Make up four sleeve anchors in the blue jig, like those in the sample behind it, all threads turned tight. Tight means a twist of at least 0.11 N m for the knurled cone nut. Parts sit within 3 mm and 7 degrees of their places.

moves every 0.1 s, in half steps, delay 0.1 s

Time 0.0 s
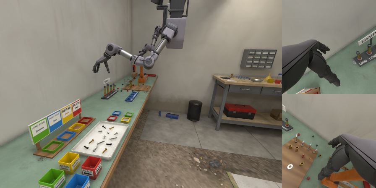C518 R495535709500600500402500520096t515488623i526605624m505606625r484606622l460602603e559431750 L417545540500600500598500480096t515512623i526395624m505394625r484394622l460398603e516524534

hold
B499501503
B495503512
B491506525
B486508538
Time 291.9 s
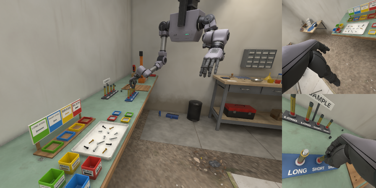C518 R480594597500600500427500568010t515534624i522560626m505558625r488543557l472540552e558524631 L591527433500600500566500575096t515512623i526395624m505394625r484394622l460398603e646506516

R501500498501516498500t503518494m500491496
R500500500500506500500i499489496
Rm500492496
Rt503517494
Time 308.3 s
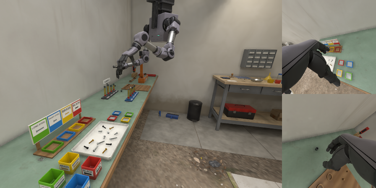C518 R427583677500600500466500594035t515522625i523572626m505572625r489540565l473538559e512523681 L477527485500600500588500548096t515512623i526395624m505394625r484394622l460398603e557506545

R452554553500446500500
R449572556500440500500
R458578547500444500500
R469574534499452502500
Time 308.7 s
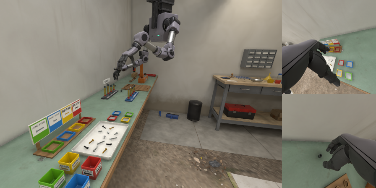C518 R417593687501600500434501575035t515522625i523572626m505572625r489540565l473538559e509524693 L477527485500600500588500548096t515512623i526395624m505394625r484394622l460398603e557506545

R484556516499466502500
R496536507499478502500
R499522502499488502500
R500512500
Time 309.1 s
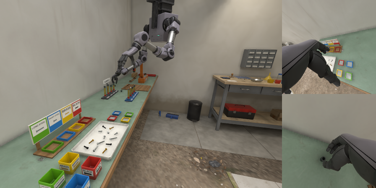C518 R413605692500600500416500554035t515522625i523572626m505572625r489540565l473538559e505523698 L477527485500600500588500548096t515512623i526395624m505394625r484394622l460398603e557506545

hold
hold
hold
hold
hold
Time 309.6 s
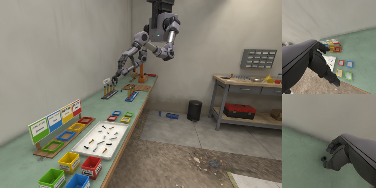C518 R413607692500600500415500553035t515522625i523572626m505572625r489540565l473538559e505523697 L477527485500600500588500548096t515512623i526395624m505394625r484394622l460398603e557506545

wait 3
R501512498t500505500i500496500m500497500
R501526498t500508500i499492500m500493500
R501530498501498498500t500511500i499490500m500490500
R502528501t500505500i499494500m500493500
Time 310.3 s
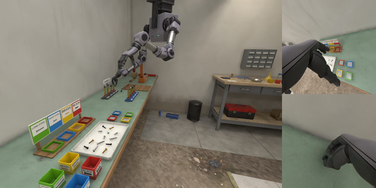C518 R413610691500600500415500553024t515527625i522567626m505567625r489540565l473538559e504523696 L477527485500600500588500548096t515512623i526395624m505394625r484394622l460398603e557506545

R500518500t500504500i499495500m500495500
Rt501502499i500497499m500499499
Rt501508498i500495499m500497499r500501499l500500499
Rt501512496i499493498m500495498r500500497l500500497
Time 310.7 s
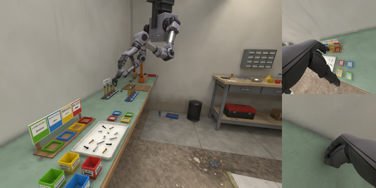C518 R413613691501600500415500552014t515532624i522561625m505562625r489540565l473538559e501522695 L477527485500600500588500548096t515512623i526395624m505394625r484394622l460398603e557506545

Rt501509497i500494498m500496498r500500497
Rt501509498m500496499r500500497l500500498
R500498500t501508498r500500497l500500498
R500488500l500500498
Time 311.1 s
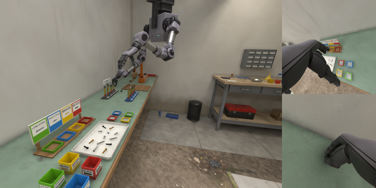C518 R413613691501600500415500552012t515534624i522560625m505560625r489540562l473538556e501522695 L477527485500600500588500548096t515512623i526395624m505394625r484394622l460398603e557506545

R499472502r500501497l500500498
R499450502
R500428500r500501497l500501498
R500416500
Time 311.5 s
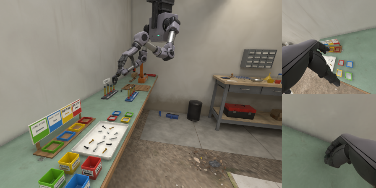C518 R413605692500600500415500552011t515534624i522560625m505560625r488541558l473538554e505523697 L477527485500600500588500548096t515512623i526395624m505394625r484394622l460398603e557506545

R500408500t501511497i500494498m500496498r500501498l500501498
R499414502500500500500t502512496m500495497
R500422500i499493498r500502499l500501499
R500440500t502512496m500495498
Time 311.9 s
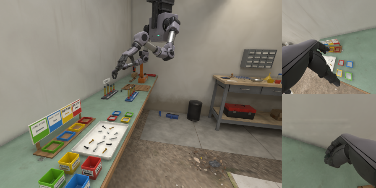C518 R413586692500600500415500552011t515534624i522560625m505560624r488542556l473539552e511523703 L477527485500600500588500548096t515512623i526395624m505394625r484394622l460398603e557506545

R498464499t501512496l500501499
R498484499t501510497i499493498
R500494500t501508498i500494499m500496499
hold
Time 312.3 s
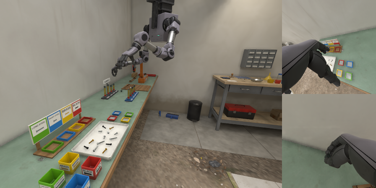C518 R413579692500600500415500552011t515534624i522560625m505560625r488543556l472540551e512523705 L477527485500600500588500548096t515512623i526395624m505394625r484394622l460398603e557506545

hold
Rt501507498i500496498m500497498 B500501501
Rt501506498 B499506508
Rt501505499i500497499m500498499r500499501l500500501 B496516521
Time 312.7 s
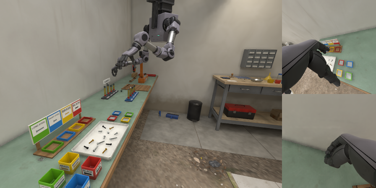C518 R413579691500600500415500552012t514533624i522560626m505560625r488543556l472540551e512523704 L477527485500600500588500548096t515512623i526395624m505394625r484394622l460398603e557506545

Rt501507498i500496499 B493528536
Rt501509498i500495499m500497499 B491538549
B489546559
Rm500496498 B487551567
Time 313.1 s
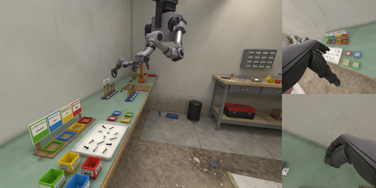C518 R418579664500600500409500541012t515534624i522560626m505560625r488542556l472540552e514523692 L506527467500600500581500558096t515512623i526395624m505394625r484394622l460398603e575506537

Rt501508498r500501499l500500499 B485555572
B484557574
Rt501506498m500497499 B485555572
Ri500496498r500499501l500500501 B487549564
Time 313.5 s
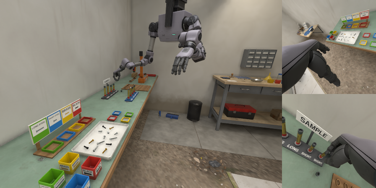C518 R436579616500600500402500521011t514534624i522560626m505560624r488543556l472540551e523523665 L565527443500600500567500574096t515512623i526395624m505394625r484394622l460398603e615506526

B489543557
B491535546
Rt501509498i500495499 B494524532
Rm500496499 B497513517
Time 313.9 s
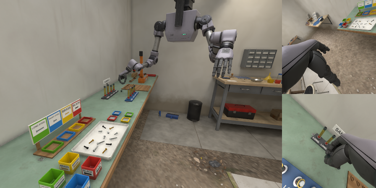C518 R456579585500600500400500505012t515533624i522560625m505560624r488542557l472540552e535523645 L610527434500600500555500584096t515512623i526395624m505394625r484394622l460398603e649506524

Rr500501499l500500499
hold
Rt501508498
Rt501506498i500496498m500497498
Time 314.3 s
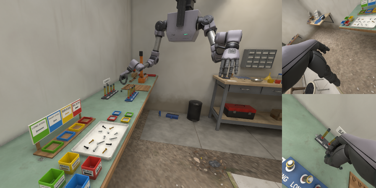C518 R457579582500600500400500504011t515533624i522560626m505560625r488543556l472540551e537523642 L614527434500600500553500585096t515512623i526395624m505394625r484394622l460398603e655506525

Ri500496499m500498499r500499501l500500501
Rt501505499i500497499r500499502
Rt501507498i500496499m500497499
Rt501508498
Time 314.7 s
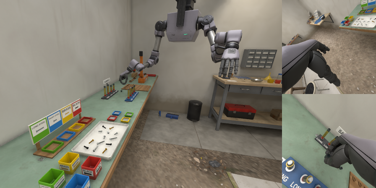C518 R457579582500600500400500503012t515533624i522560625m505560625r488542557l472540552e537523642 L614527434500600500553500585096t515512623i526395624m505394625r484394622l460398603e655506525

Rr500500499
hold
R501498498500496500500t501507498
R501494496500486500500
R499492496500474500500
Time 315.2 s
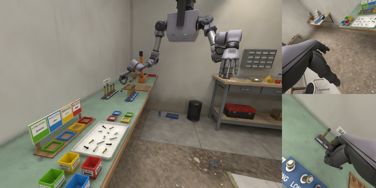C518 R458579582500600500400500502012t515533624i522560625m505560625r488542557l472540552e537523642 L614527434500600500553500585096t515512623i526395624m505394625r484394622l460398603e655506525

R501490498500464500500
R503486499500454500500
R504484499500446500500
R504484499498440499500
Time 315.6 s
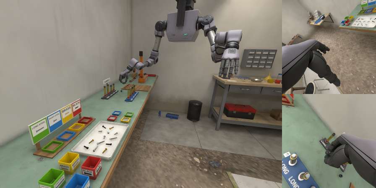C518 R458577581500600501403500477012t515533624i522560625m505560625r488542556l472540552e536522648 L614527434500600500553500585096t515512623i526395624m505394625r484394622l460398603e655506525

R509486499498438499500
R513486500500438500500t501509497i500495498m500496498r500501500l500500499
R515488499500438500500t501510497m500495498
R515492499499436497500i500494498
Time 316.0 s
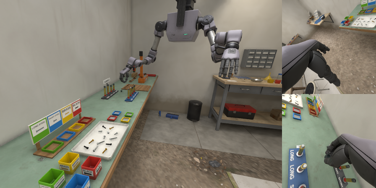C518 R460574581499600501423500436012t515533624i522560625m505560625r488542556l472540552e530519659 L614527434500600500553500585096t515512623i526395624m505394625r484394622l460398603e655506525

R515496499499436497500t501512496i499493498m500494497r500500499
R515496499498438499500t501513496
R518498498498436499500
R518500498501436498500
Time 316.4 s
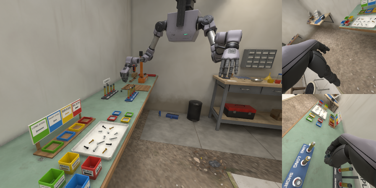C518 R463573581499600500460500408011t514534624i522560625m505560624r488543556l472540551e522514667 L614527434500600500553500585096t515512623i526395624m505394625r484394622l460398603e655506525

R518500498501438498500
R518500498501438498500
R517500500501438498500
R516500497499438497500
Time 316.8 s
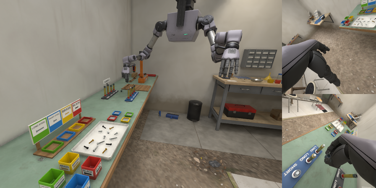C518 R467573580499600500507500400011t514534624i522560625m505560624r488543555l472540551e513510667 L614527434500600500553500585096t515512623i526395624m505394625r484394622l460398603e655506525

R516502497499436497500
R516502497501436498500
R518504498503438499500
R518508498503438499500
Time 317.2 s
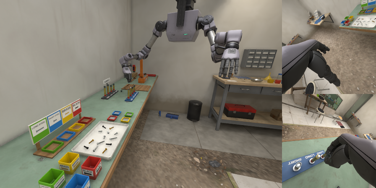C518 R470573580499600499546500411011t514534624i522560625m505560624r488543555l472540551e508510659 L614527434500600500553500585096t515512623i526395624m505394625r484394622l460398603e655506525

R515512499500436500500
R511512498500436500500
R509514499503436499500
R507516498503438499500
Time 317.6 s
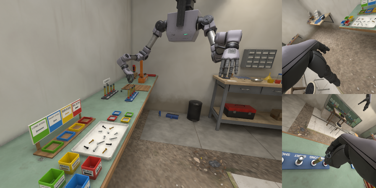C518 R474575579499600499584500446011t514534624i522560625m505560624r488543555l472540551e507512646 L614527434500600500553500585096t515512623i526395624m505394625r484394622l460398603e655506525

R504516499502442501500
R504512499502450501500
R502510501502462501500
R500508500502476501500
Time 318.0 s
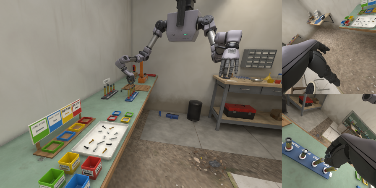C518 R475578579500600499599500486011t514534624i522560625m505560624r488543555l472540551e509513631 L614527434500600500553500585096t515512623i526395624m505394625r484394622l460398603e655506525

R500506500502486501500t502509498i500495499m500496499
R500504500
R500502500500498500500
Rt501508498
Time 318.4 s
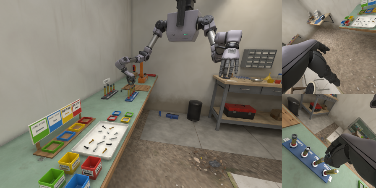C518 R475579579500600500600500498011t515534624i522560626m505560624r488543555l472540551e509513626 L614527434500600500553500585096t515512623i526395624m505394625r484394622l460398603e655506525

Rt501506498i500496498m500497498
Rt501505499i500497499m500497499r500500501l500500501
Rt501505499m500498499r500499502
Rt501506498
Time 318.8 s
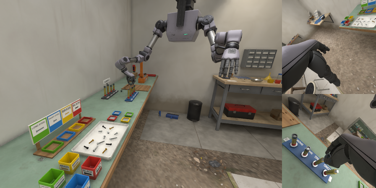C518 R475580579500600500600500499012t515533624i522560625m505560624r488543556l472540551e509513626 L614527434500600500553500585096t515512623i526395624m505394625r484394622l460398603e655506525

R498500499i500496499
Rt500506498
Rm500497499
R499500502t500508498i500495498m500496498
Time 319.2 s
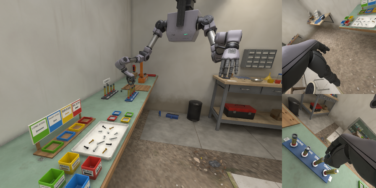C518 R475580579500600500600500499012t515533624i522560626m505560624r488542557l472540552e509513626 L614527434500600500553500585096t515512623i526395624m505394625r484394622l460398603e655506525

Rr500501499
R500502500l500500499
R498512499504500501500t501509498i500496499
R498520499506500500500r500500499
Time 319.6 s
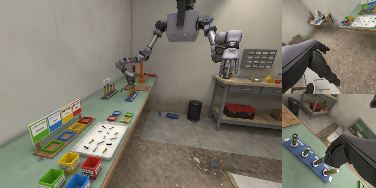C518 R475580579500600500600500499011t514533624i522560625m505560624r488543557l472540552e509513626 L614527434500600500553500585096t515512623i526395624m505394625r484394622l460398603e655506525

R501522498
R500518500
R499512502
R500504500t501508498
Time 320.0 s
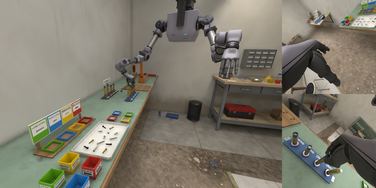C518 R475584579500600503600500499011t514533624i522560625m505560624r488543556l472540551e509513621 L614527434500600500553500585096t515512623i526395624m505394625r484394622l460398603e655506525

Rt501507498m500497499
hold
R500500500500504500500i500496499r500500501
R500500500497520501500t501506498l500500501
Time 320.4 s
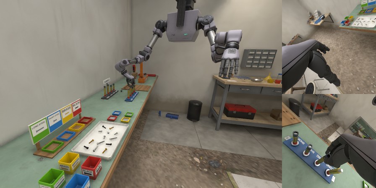C518 R475585579500600503600500498012t514533624i522560625m505560624r488543556l472540551e509513621 L614527434500600500553500585096t515512623i526395624m505394625r484394622l460398603e655506525

R501500503496540501500
R501502504496570501500t502507498
R501502503497594501500t502509498i500495499m500496499
R503500503498604499500t502512497i500494498m500495498l500500499
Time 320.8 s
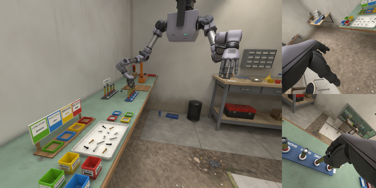C518 R475585579499600501592501461012t514533624i522560625m505560624r488543557l472540552e509514632 L614527433500600500553500585096t515512623i526395624m505394625r484394622l460398603e655506525

R504500501498610499500m500494498r500500499
R502502501498608499500t502511497m500495498
R503502499497608501500t502510497i500495498
R503502499499610502500t502509498i500496499m500496498
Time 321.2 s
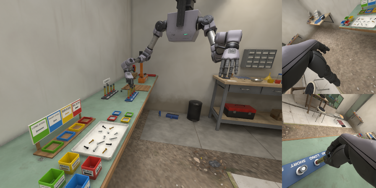C518 R475585580500600501536501407011t514534624i522560625m505560624r488543556l472540551e515514655 L614527434500600500553500585096t515512623i526395624m505394625r484394622l460398603e655506525

R505502498497610501500t502508498
R503500497497608501500
R503500499499608502500
R501502496501606503500m500497499
